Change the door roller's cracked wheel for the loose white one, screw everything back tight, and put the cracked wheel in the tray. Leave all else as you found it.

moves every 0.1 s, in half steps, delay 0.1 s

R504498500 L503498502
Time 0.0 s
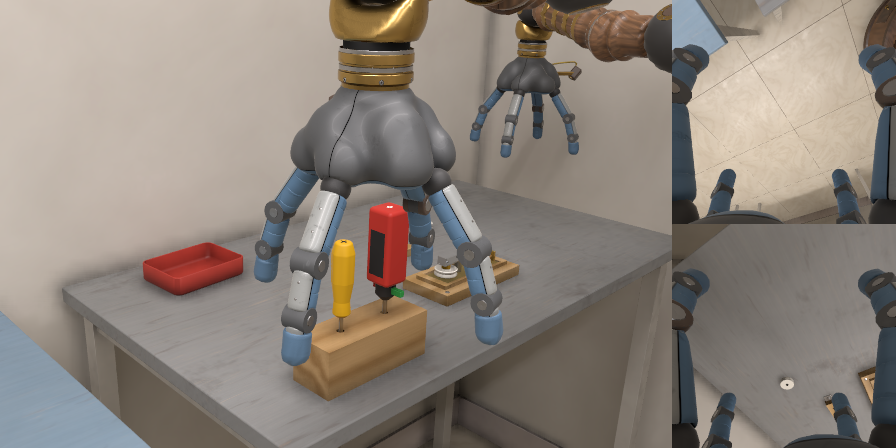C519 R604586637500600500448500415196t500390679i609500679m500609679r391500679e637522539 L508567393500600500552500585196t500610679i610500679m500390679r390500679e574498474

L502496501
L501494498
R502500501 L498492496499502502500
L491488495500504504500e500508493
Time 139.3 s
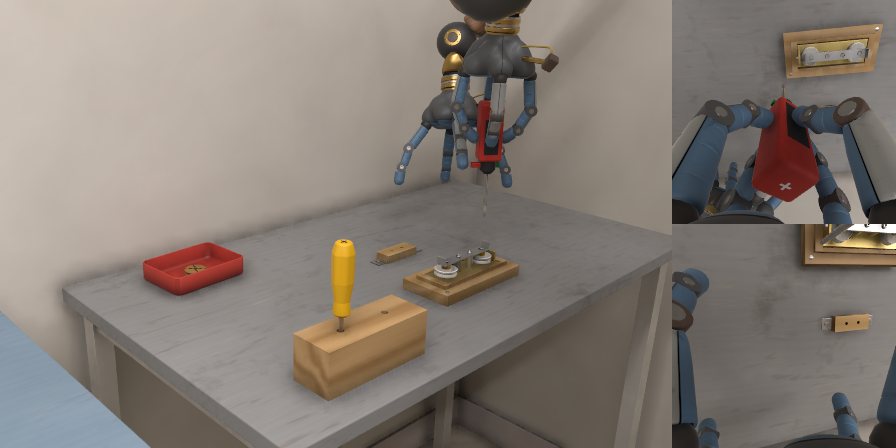C519 R562600609499594466400500505196t500390679i646500658m500609679r354500658e638463615 L572570575498600503487503401035t500526678i526497677m495471678r471503679e547501471

L498498496499508502500
L493496496499506502500
L488496497t501479488m503530483r530499483
L485496498
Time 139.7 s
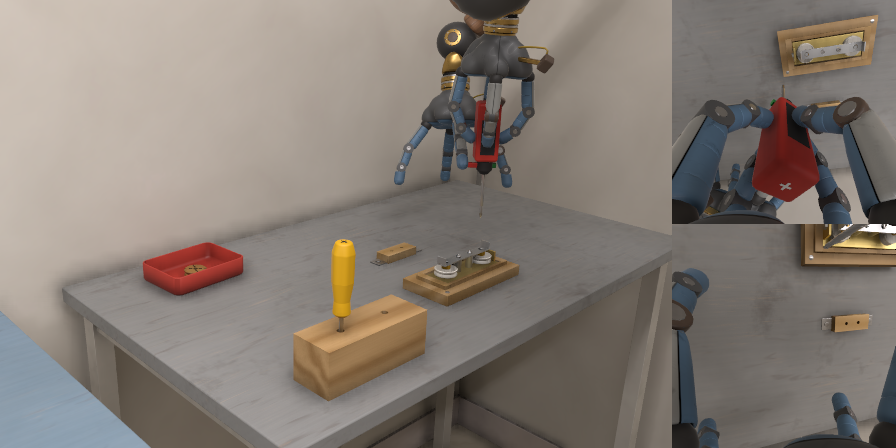C519 R562600609499594466400500505196t500390679i646500658m500609679r354500658e638463615 L570570575497600503482502402035t500526678i526497677m495471678r471503679e547500471

L486496496
L492496498
hold
L504496498
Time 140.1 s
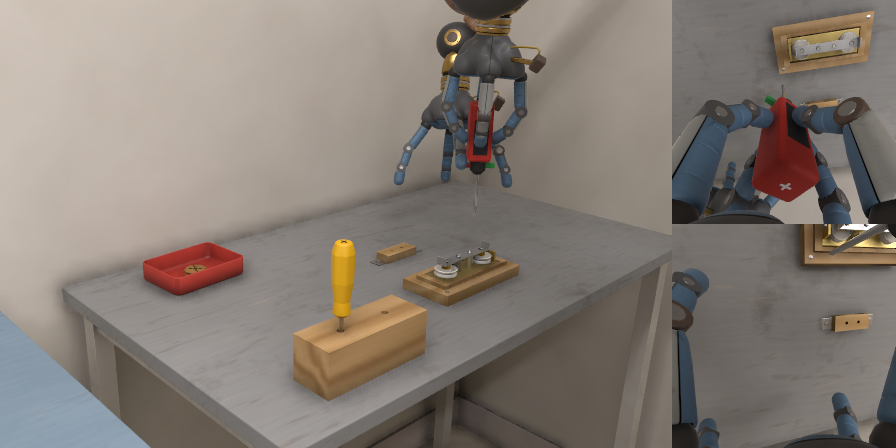C519 R562600609499594466400501505196t500390679i646500658m500609679r354500658e638462615 L568570575497600502482502402035t500526678i526497677m496471678r471502679e546500471

hold
L504496498
L511496497e508490510
Ri501499499 L517494494t501479488i473501485m502530483
L511486485500502500500
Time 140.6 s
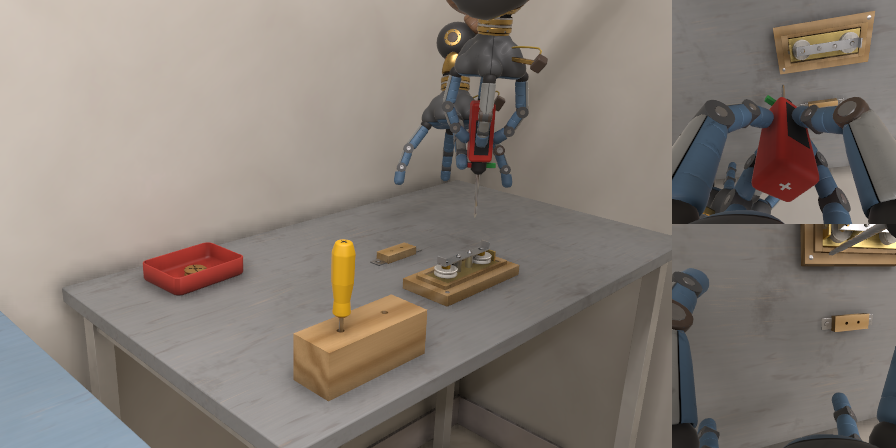C519 R562600609499594466400500505196t500390679i646500658m500609679r354500658e638462615 L569570575497600502482502402035t500526678i526497677m496471678r471502679e546500471

L496482475500506500500
L487482467500508500500
Ri500500501 L481488461500508500500
L482492459500508500500
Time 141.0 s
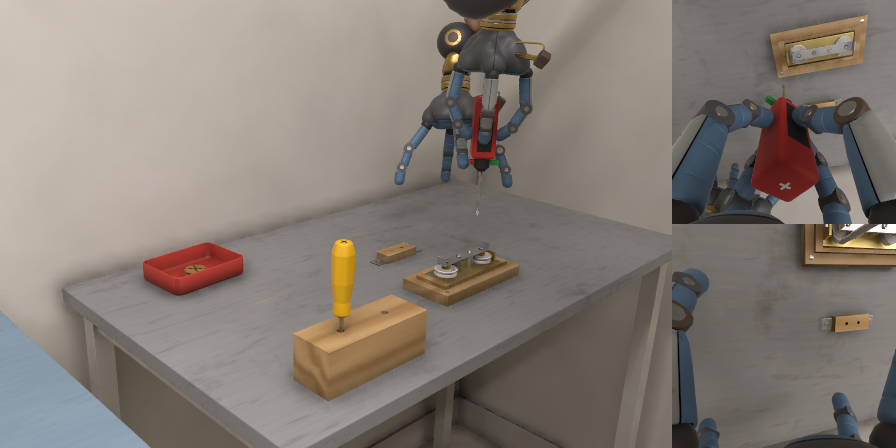C519 R562600609499594466400500505196t500390679i646500657m500609679r354500658e638462615 L568567571497600503479502402035t500526678i526497677m496471678r471502679e542500468

L482494459500508500500
L482496459500510500500
L481496457498510499500e474504473
L478498450498510499500e468500467
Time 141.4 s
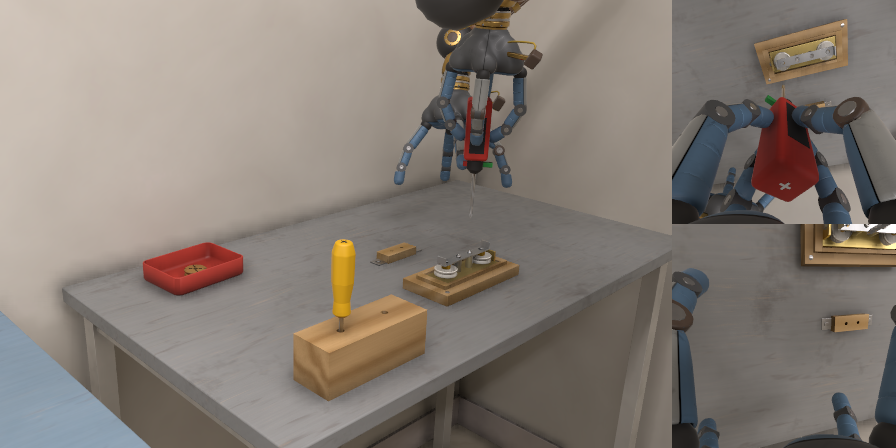C519 R562600609499594466400500505196t500390679i645500658m500609679r354500658e638463615 L564567563497600504472503404035t500526678i526497677m496471678r471502679e535503460

L471498439500514500500
L462498422500518500500
L454498408497520501500
L450498403497522501500e451510418
